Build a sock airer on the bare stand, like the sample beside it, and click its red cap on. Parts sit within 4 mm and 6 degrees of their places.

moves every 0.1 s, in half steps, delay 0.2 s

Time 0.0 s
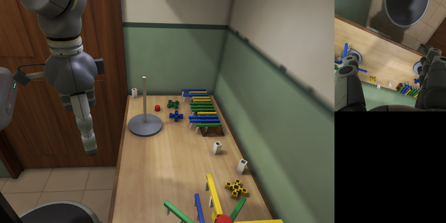C535 R455583355500600500457500590152t500408676i530590678m500590678r470590678e378453367

hold
Ri500503499r500503499
Ri500513494r500513494
Ri500520490r500520490
Ri500528482r500528482
Ri500522485r500522485
Ri500515489r500515489
Ri500507494r500507494
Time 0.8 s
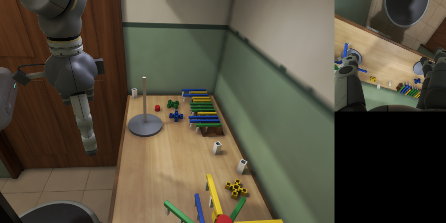C535 R455583355500600500457500590152t500407676i530614666m500590678r470614666e378453367

hold
Rt500501500m500499500
R496492493500502500500t500509500m500491500
R490478482501506497500t500512500m500488500
R478472457503514495500t500511500m500489500
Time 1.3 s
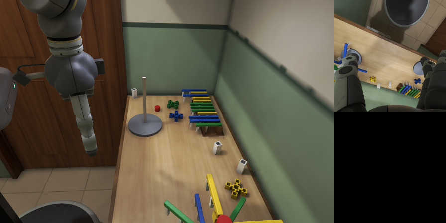C535 R455583354500600500457500590152t500408676i530621661m500589678r470621661e378453367

R461474426503526491500t500509499m500490499
R451482407503532489500t500508499m500489499
R447490400503534489500t500507499m500489499
R447498400503534489500t500506500m500488500
R446504398501534489500t500507500m500487500
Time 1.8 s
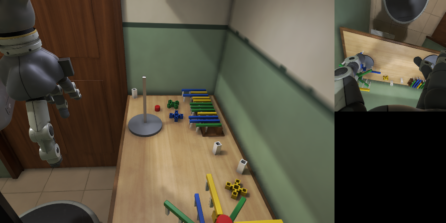C535 R446577337508600502476500597122t500424676i530620661m500570678r470620661e364453362

R447512401499532490500t500508500m500487500
R451518407498532488500t500509500m500487500
R462524428498526492500t500509500m500488500
R478528457497516497500t500509500m500488500
R491524480t500509500m500488500
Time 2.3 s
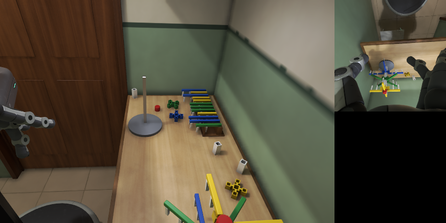C535 R432580311520598500507499600094t500434676i530620661m500551678r470620661e355454360

R498512494498502501500t500510500m500488500
Rt500510500m500488500
Rt500510500m500495500
Rt500511500m500495500
Rt500512500m500497500 B500500501
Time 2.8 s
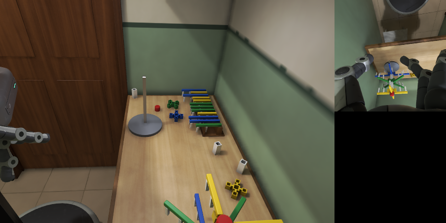C535 R430584307520598498512500599064t500447676i530620661m500534678r470620661e359454360

Rt500512500 B500500507
Rt500512500 B500500518
Rt500502500m500497500 B500500530
Rt500508498i500502498m500485496r500502498 B500500540
Rt500505499i500504496m500500501r500504496 B500500549
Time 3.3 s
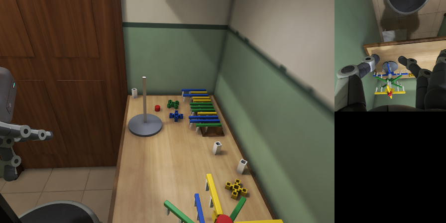C535 R432584309520598498508500600045t500462676i530620661m500530678r470620661e359454360

Rt500510498i500503497m500490497r500503497 B500500557
Rt500502501i500503497m500508502r500503497 B500500564
R501500502 B500500570
Ri500503497r500503497 B500500575
Ri500503497r500503497 B500500577
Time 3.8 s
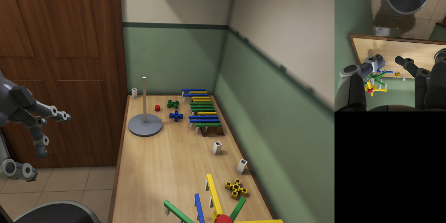C535 R441584327520598502487500599032t500469675i530618663m500524677r470618663e359454361

Rm500501500 B500500578
B500500577
Ri500506495r500506495 B500500575
Ri500506495r500506495 B500500571
B500500566
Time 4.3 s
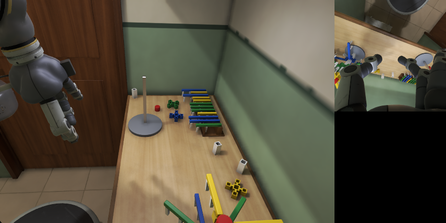C535 R448584353518598508459500591039t500467676i530615665m500530678r470615665e359454362

Ri500505496r500505496 B500500559
Ri500505496r500505496 B500500551
Ri500505496r500505496 B500500542
Ri500504496r500504496 B500500532
B500500521
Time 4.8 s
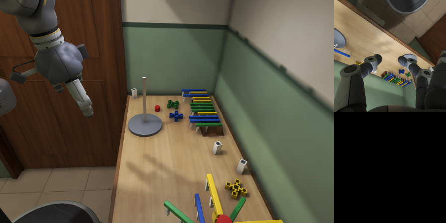C535 R447584374516598512439500579039t500467676i530621660m500530678r470621660e359454363

R501500497i500503497r500503497 B500500510
Ri500505496r500505496 B504500502
B515500499
Ri500503497r500503497 B528500499
R502500508500500500500 B539500499
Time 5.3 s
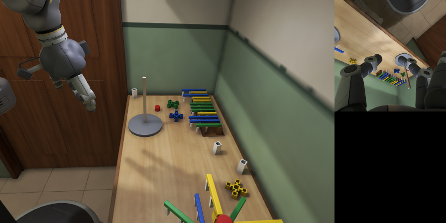C535 R447583380516598513435500576039t500467676i530623658m500530678r470623658e360454364

B549500499
R500500500 B556500500
B561500500
B562500500
B561500500
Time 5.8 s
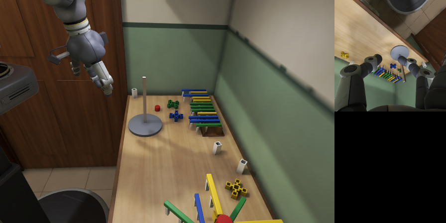C535 R454583404516598514435500576039t500467676i530625657m500530678r470625657e366454385

B557500500
B550500499
B540500499
B528500500
B516500500
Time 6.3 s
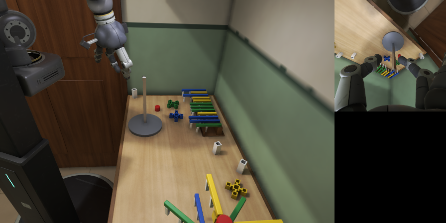C535 R464584434516598513435500576039t500467676i530625657m500530678r470625657e375454415

B505500499
B500500493
B499500485
B499500476
B500500468
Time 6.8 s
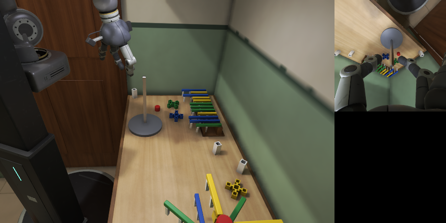C535 R465583438516598513436500577039t500467676i530625657m500530678r470625657e378454423

B500500460
B500500453
B500500447
R499500498 B500500441
B500500435
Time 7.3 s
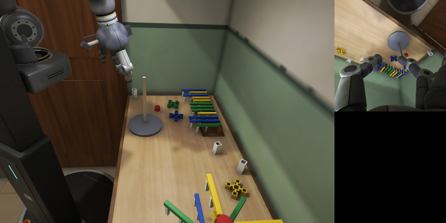C535 R467583424518598511448500585039t500467676i530625657m500530678r470625657e378454422

B500500430
B500500426
B500500423
B500500421
B500500419
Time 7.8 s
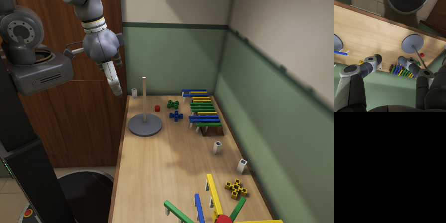C535 R464584400520598506472500596039t500467676i530625657m500530678r470625657e378454422

B500500419
B500500419
B500500419
B500500421
B500500425
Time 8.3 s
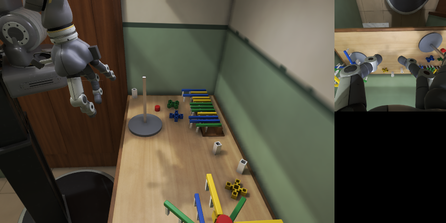C535 R453583374521598500503500600039t500467676i530625657m500530678r470625657e377454421

B500500428
B500500433
B500500437
B500500443
B500500450
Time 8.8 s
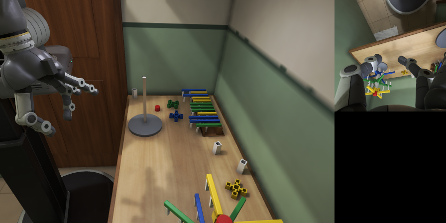C535 R436583354520598494530500595039t500467676i530625657m500530678r470625657e377454420

B500500457
B500500464
B500500472
B500500480
B500500488
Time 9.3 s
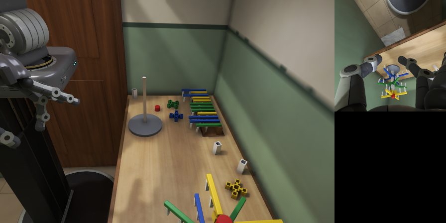C535 R424583344518598491546500589039t500467676i530625657m500530678r470625657e376454420

R503500501
hold
hold
hold
R500502500
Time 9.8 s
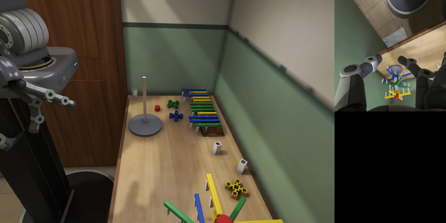C535 R422584343518598490549500587039t500467676i530625657m500530678r470625657e376454420

R500508500e500508500
R500518500e498520501
R500530500e498534501
R500540500e502540499
R500550500e509540495
R500550500e509540495
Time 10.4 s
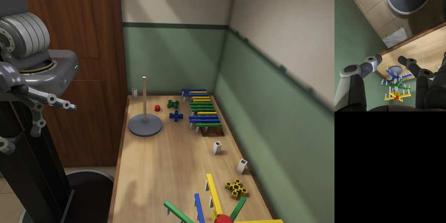C535 R422588343518598490549500587039t500467676i530625657m500530678r470625657e376458419

R500546500e506540498
R500542500e502540499
R500538500e496540501
R500538500e496540501
R499540498e500540500
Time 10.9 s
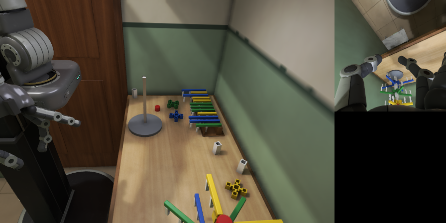C535 R422601343518598490549500587039t500467676i530625657m500530678r470625657e378469419

R500542500e502540499
R500538500e496540501
R500536500e497540503
R500538500e499542503
R500540500e498542501
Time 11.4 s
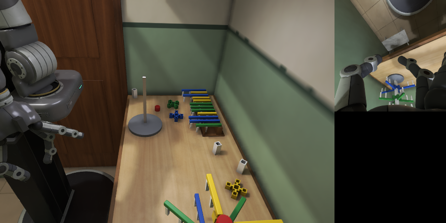C535 R422612343518598490549500587039t500467676i530625657m500530678r470625657e378480419

R500540500e498540501
R500540500e500540500
R500536500e496542501
R500528500e485542507
R500516500e489528506
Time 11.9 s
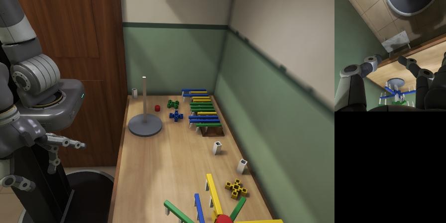C535 R422623343518598490549500587039t500467676i530625657m500530678r470625657e378491419

hold
hold
hold
hold
hold
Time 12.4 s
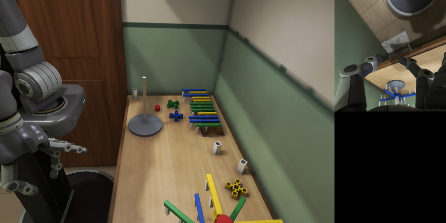C535 R422627343518598490549500587039t500467676i530625657m500530678r470625657e376497420

R521494500t500502500i500499501m500498500r500499501
R546486500t500505499i500497503m500493499r500497503
R582488505t500501500i500500501m500499500r500500501
R607494512
R619500524t500499500i500501499r500501499
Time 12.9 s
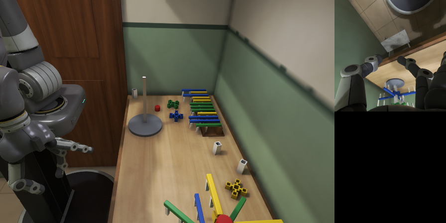C535 R429625343518598490549500587034t500469676i530624658m500527678r470624658e378497419

R621504536
R617506548
R613506558i500502498r500502498
R607506571
R601506579
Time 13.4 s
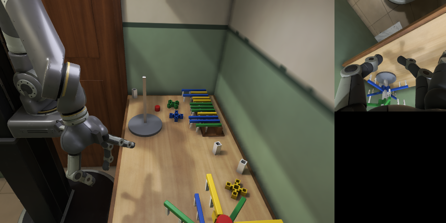C535 R461625352517598490549501587036t500469676i530623659m500528678r470623659e394497416

R595508585
R588508591
R581508600
R570508606501500497500
R563510610501508497500
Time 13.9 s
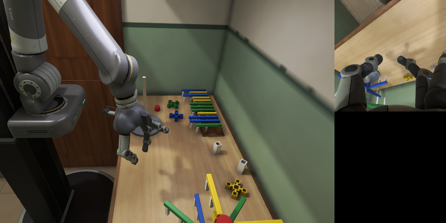C535 R487628375517598489549501587036t500469676i530623659m500528678r470623659e406498419

R555510611499520496500
R541508600499530496500
R528506588498538494500
R523506579498544494500
R520508582496550495500
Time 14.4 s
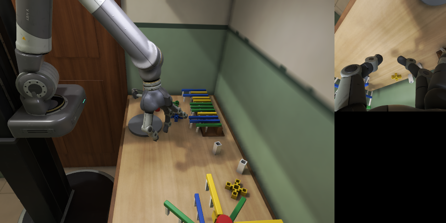C535 R502630404517597485564501577036t500469676i530623659m500528678r470623659e414500426

R517508585494554496500e527516558
R513508586495556497500e528520569
R511508599495566497500
R507510613492576496500
R500512622491580499500
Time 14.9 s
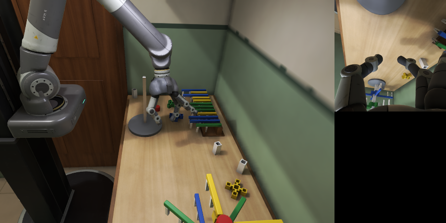C535 R506632427510596473593501536036t500469676i530623659m500528678r470623659e421503441

R492512625490584501500
R484514625490584503500
R477514623490586503500
R467514618491588505500
R459514614494588508500
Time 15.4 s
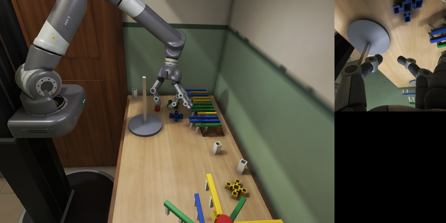C535 R504635461485592465591500459036t500469676i530623659m500528678r470623659e432517465

R452514610497588509500
R445514604497590509500
R437516596499592511500e494518527
R428516590502594512500
R423514582504596511500
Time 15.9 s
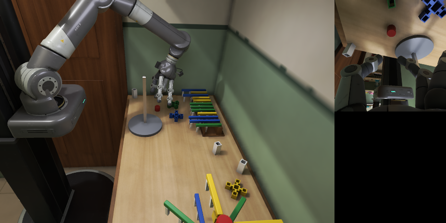C535 R490639492456588485529499404036t500469676i530623659m500528678r470623659e437530479

R423514573506596511500
R420516564506594511500
R419520556507590508500e422466506
R435520538506570506500
R454520521505542503500
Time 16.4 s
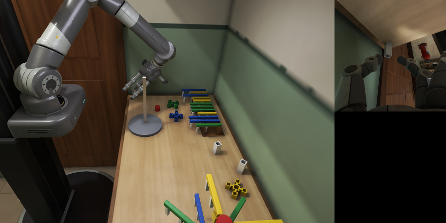C535 R469644515453583531444499417036t500469676i530623659m500528678r470623659e426526484

R478514509503520501500
hold
R499500498
hold
R500500500
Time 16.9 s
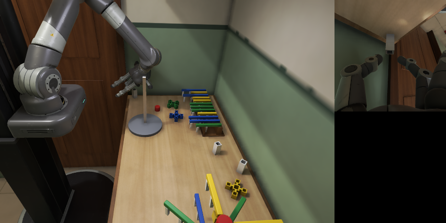C535 R460647520462581545423499436036t500469676i530623659m500528678r470623659e415523485

R498500501
R500504500
R500514500501500497500
R502522499
R500526500
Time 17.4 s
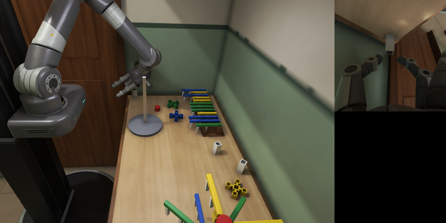C535 R460648520462581545423500436036t500469676i530623659m500528678r470623659e415523485

R499528498
R499526498
R499518498
R500510500
hold
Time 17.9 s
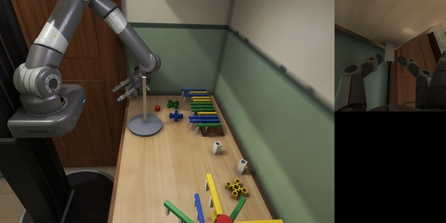C535 R460655520463581545423501436036t500469676i530623659m500528678r470623659e418527488

hold
Rt500502500i500502498m500498500r500502498
Rt500511500m500489500
Rt500502499m500497499
Rt500501500m500499500
Rt500505500m500495500
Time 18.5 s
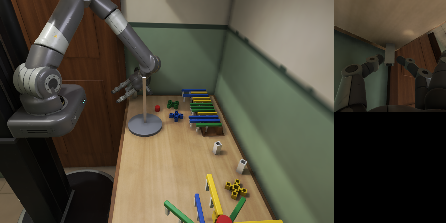C535 R460656520463581546423501436027t500473676i530622659m500524678r470622659e418527489

Rt500504501m500496501
Rt500504500
Rt500501500m500499500
Rt500504499i500501499m500494498r500502498
Rt500507497i500498502m500488495r500498502
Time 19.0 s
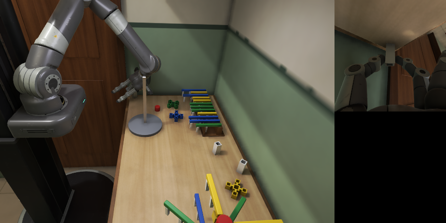C535 R460656520463581546423501436021t500476676i530622659m500521679r470622659e418527489

R500498500t500510496i500494505m500485494r500494505
R500482500i500492507r500491507
R500464500i500491507m500486495r500491506
R499454498i500493505r500494504
R501456497i500495504r500498501
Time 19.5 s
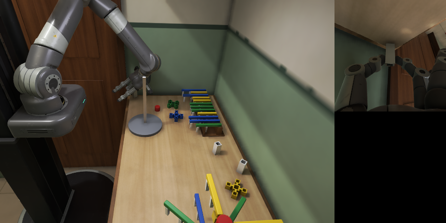C535 R460653520463581546423501436018t500478675i530615666m500519678r470613667e418526488

R500472500r500501499
hold
hold
hold
R496482489
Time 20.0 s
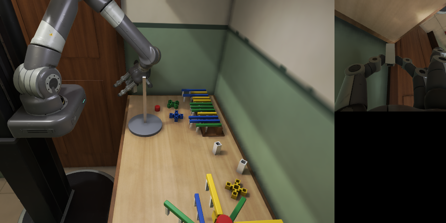C535 R460646520463581545423501436018t500478675i530607671m500519678r470603673e414521483

R492462475
R487442454e474458454
R485430433
R486422423498490501500
R494420416499478503500
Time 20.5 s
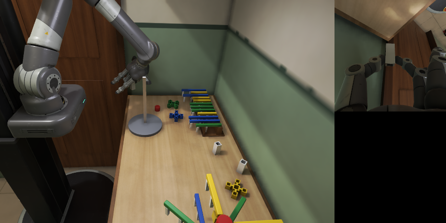C535 R458636513463581546423501436018t500478675i530606671m500519678r470602674e411515477

R504420415499466503500
R511420417499458503500
R517420417499456503500
R525422416496456501500
R534424417496454501500
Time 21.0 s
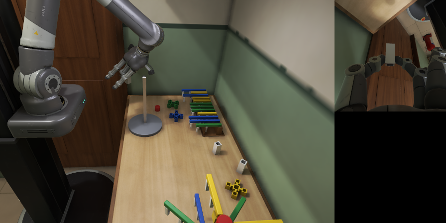C535 R458614490453581534442501419018t500478675i530606671m500519678r470602674e409504456

R540424422497454503500
R549428425497454503500
R557432429499454503500
R563440435499452503500
R564452444499456503500
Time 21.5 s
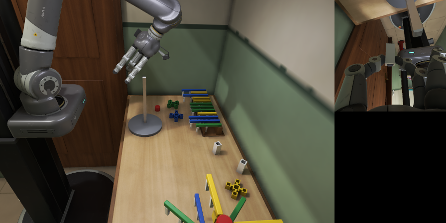C535 R468594467443582510480499402018t500478675i530606671m500519678r470602674e414503450

R550478461498468501500
R534498476498482501500
R516502491
R506502498
hold
